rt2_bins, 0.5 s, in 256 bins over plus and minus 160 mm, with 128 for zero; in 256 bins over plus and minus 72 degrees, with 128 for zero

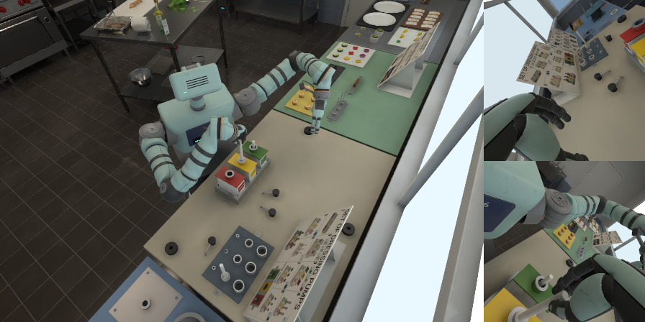R 334 77 248, -4 6 -100, -43 90 7, 5, tips 12 29 104, 20 47 105, 5 47 106. L 412 380 250, 0 0 -100, -82 58 0, 46, tips 13 -10 104, 20 -68 106, 5 -68 105. Base. Camera 1020 -205 1019, -59 24 -77, 45 89 -7

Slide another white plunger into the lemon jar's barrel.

0 128 128 101 128 128 128 255 128 128 128 128 128 128 128 128 128 128 128 128 128 128 128 110 128 128 128 128 128 128 128 128 128 128 128 128
